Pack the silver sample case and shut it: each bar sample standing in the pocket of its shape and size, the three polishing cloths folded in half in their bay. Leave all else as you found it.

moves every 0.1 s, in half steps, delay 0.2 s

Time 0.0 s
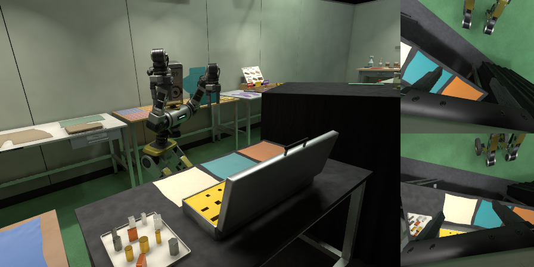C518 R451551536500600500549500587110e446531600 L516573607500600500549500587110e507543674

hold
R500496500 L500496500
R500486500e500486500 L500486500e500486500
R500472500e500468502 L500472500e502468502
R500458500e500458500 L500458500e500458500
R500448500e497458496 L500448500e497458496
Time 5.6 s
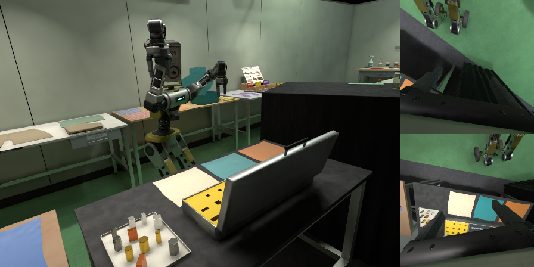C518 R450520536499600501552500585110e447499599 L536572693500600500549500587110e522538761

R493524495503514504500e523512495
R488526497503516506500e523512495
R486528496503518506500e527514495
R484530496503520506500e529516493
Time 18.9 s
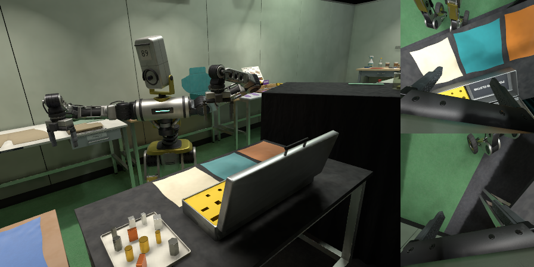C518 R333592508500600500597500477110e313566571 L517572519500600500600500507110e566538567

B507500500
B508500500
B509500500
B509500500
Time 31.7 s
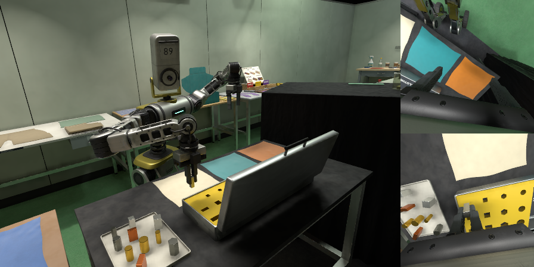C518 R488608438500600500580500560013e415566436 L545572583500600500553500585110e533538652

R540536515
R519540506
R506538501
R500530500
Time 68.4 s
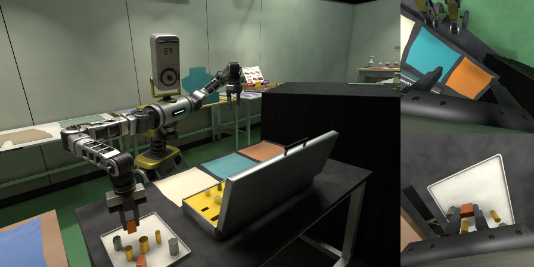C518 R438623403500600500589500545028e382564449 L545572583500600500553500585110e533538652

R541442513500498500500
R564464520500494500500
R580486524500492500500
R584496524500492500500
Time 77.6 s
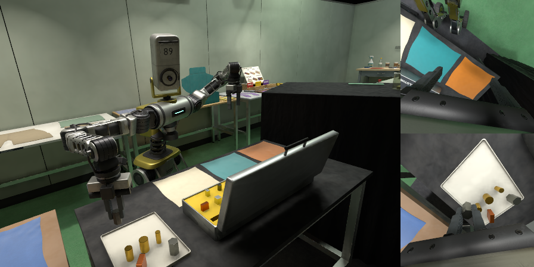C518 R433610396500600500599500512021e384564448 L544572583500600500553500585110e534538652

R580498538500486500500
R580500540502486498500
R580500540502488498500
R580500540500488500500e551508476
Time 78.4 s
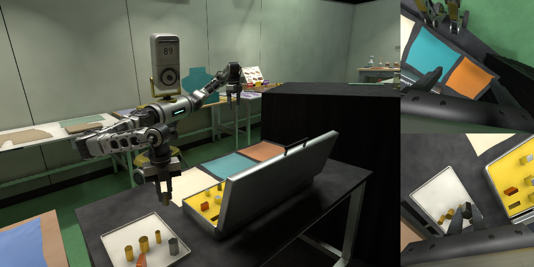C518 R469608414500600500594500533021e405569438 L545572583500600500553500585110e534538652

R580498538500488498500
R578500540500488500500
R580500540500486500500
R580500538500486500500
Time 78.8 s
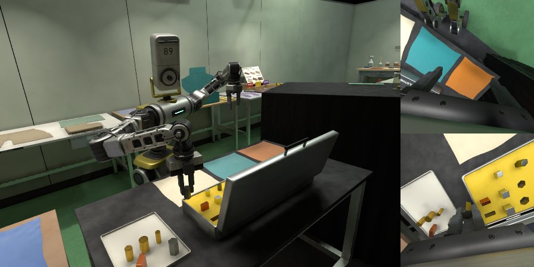C518 R485608421500600500591500541021e416570436 L545572583500600500553500585110e534538652

R580498538500488498500
R578498540500488498500
R578498540500486500500
R576502537498486500500
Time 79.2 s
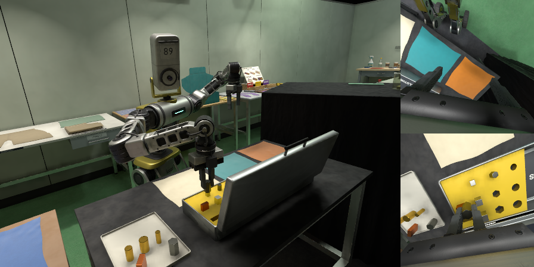C518 R502608430500600501587500550021e433571435 L545572583500600500553500585110e533538652

R563516530498490500500
R546532522500494498500
R525540513500496498500e517512506
R507538505500498500500e500512502
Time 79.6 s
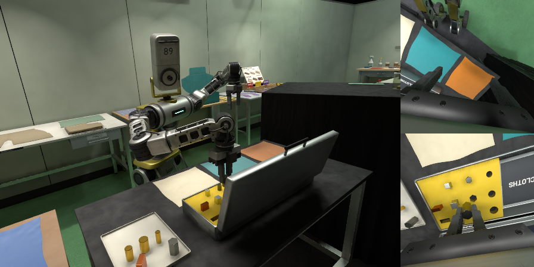C518 R518609437499600500582501558021e448572439 L545572583500600500553500585110e534538652

R500530500e496508500
R498522500
R498512500
R500502500
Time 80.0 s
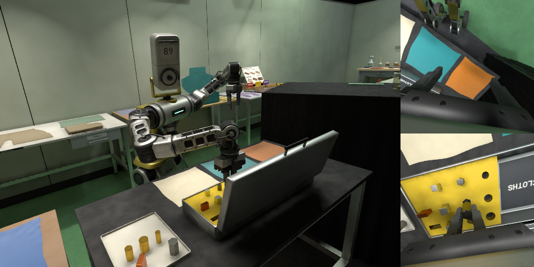C518 R521617439500600500580500559021e450574439 L545572583500600500553500585110e534538652

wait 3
R500500500
R500504500500502500500
R500506500
R500504500
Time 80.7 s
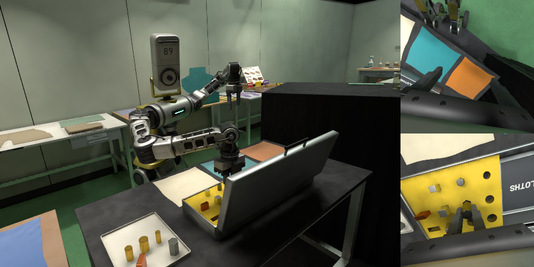C518 R521619439500600500581500559021e450575439 L545572583500600500553500585110e534538652

R500504500
R500506500
R500508500
R500508500
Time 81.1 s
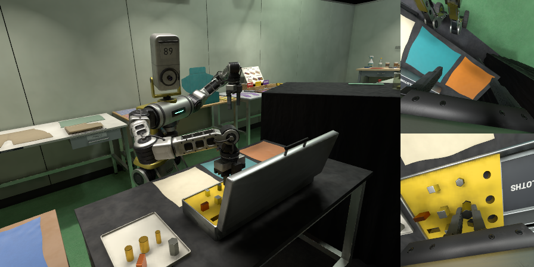C518 R521620439500600500581500559021e450575439 L545572583500600500553500585110e534538652

R500510500
R500510500
R500512500
R500512500
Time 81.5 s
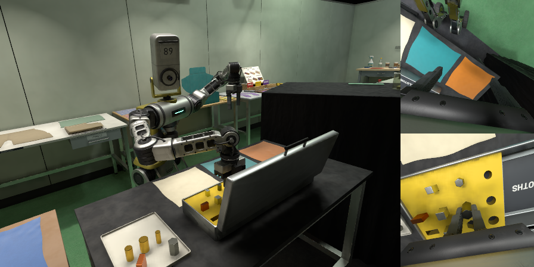C518 R521622439500600500581500559021e449576439 L545572583500600500553500585110e534538652

R500508500
R500506500
hold
hold
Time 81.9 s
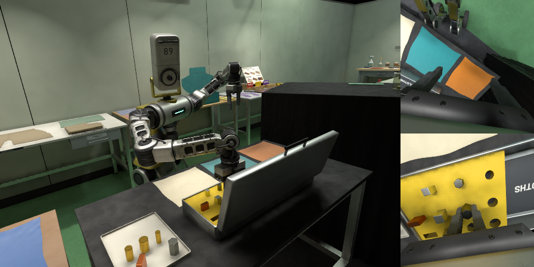C518 R521625439500600500581500559021e449577440 L545572583500600500553500585110e534538652

hold
R500500500500500500510
R500500500500500500508
hold
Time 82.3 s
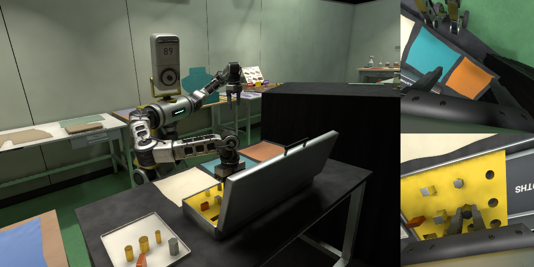C518 R521625439500600500581500559021e449578440 L545572583500600500553500585110e534538652

hold
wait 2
R500486500
R500470500
R498452498
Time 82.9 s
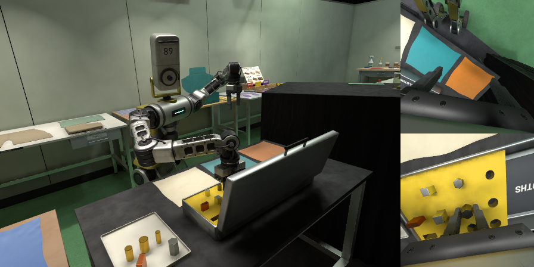C518 R521625439500600500581500559029e449578440 L545572583500600500553500585110e534538652

R491444491
R469458470500506500500
R450480448500510500503
R441496436500512500500
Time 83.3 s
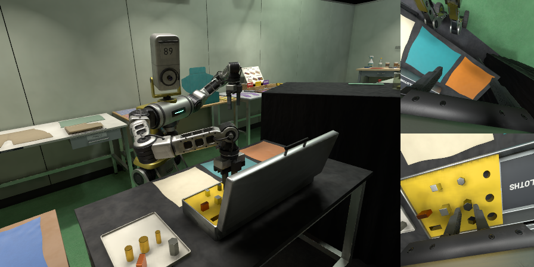C518 R520616438500600500581500559029e449574439 L545572583500600500553500585110e534538652

R439502436500514500500
R439504436500514500500e449492490
R437504434500512500500
R439504434500512500500
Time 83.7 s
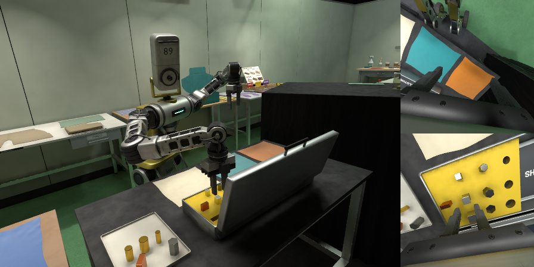C518 R508614426500600500586500551032e438573436 L545572583500600500553500585110e534538652

R439504436500512502503
R439504436500512502500
R439504436500512500500
R439504436500512500500
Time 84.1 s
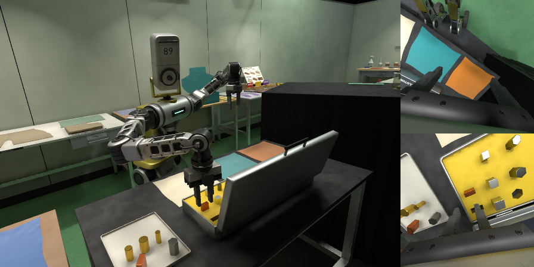C518 R495615412500600500590500543035e428572435 L545572583500600500553500585110e533538652

R437504436500512500500
R439506436498512500500
R443512439498512500503
R459532457500510500500
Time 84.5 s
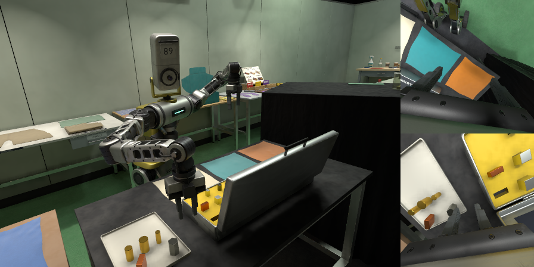C518 R482615398500600501594500535035e421572435 L545572583500600500553500585110e533538652

R477552477
R491560491
R498554498e496506502
R502542500e500504500
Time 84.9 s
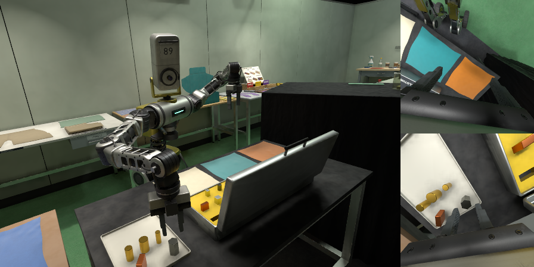C518 R473622388500600501596499528038e419573435 L545572583500600500553500585110e533538652

R500530500
R500522500
R500514500
R502506500
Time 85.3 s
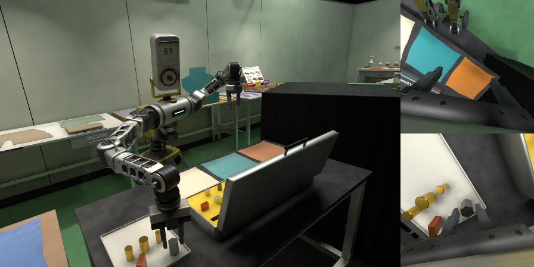C518 R472632388500600501596500528038e419575436 L545572583500600500553500585110e533538652

hold
hold
hold
R500500500500500500482
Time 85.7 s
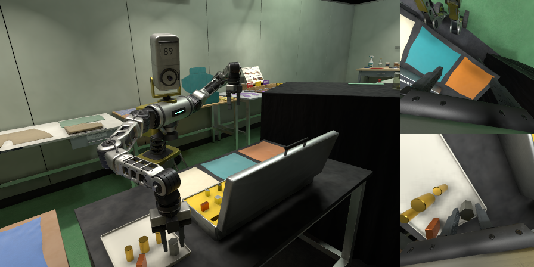C518 R473634388500600501596500528038e419576436 L545572583500600500553500585110e533538652

hold
hold
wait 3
R500482500500500500504
R500462500
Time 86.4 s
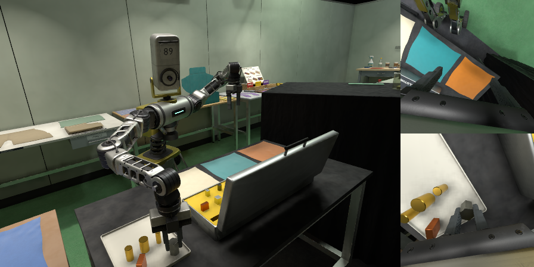C518 R473634388500600501596500528027e419576436 L545572583500600500553500585110e534538652

R500436500
R500420502
R505414505
R515420510
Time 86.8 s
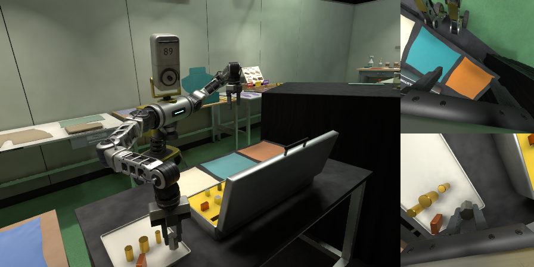C518 R472624388500600500596500528027e419572435 L545572583500600500553500585110e534538652

R536440522500494502500
R554464537500490502500
R565484544500488500500
R569494547500488500500
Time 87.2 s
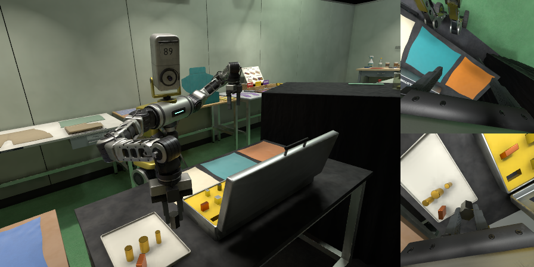C518 R478609391500600500595500531027e424569435 L544572583500600500553500585110e533538652

R571498549500488500500e536496502
R571500549500486500500
R569498547500486498500
R569500547500488498500
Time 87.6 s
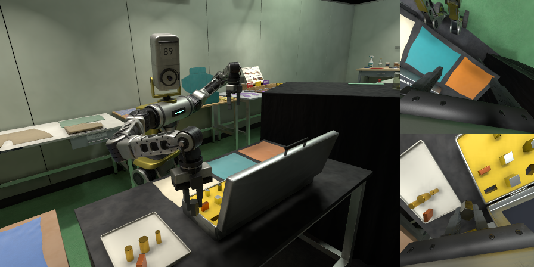C518 R491608400500600500592500538027e430569435 L545572583500600500553500585110e533538652

R571500549500488500500
R571498549500488500500
R571498547500488500500
R569498547500488500500
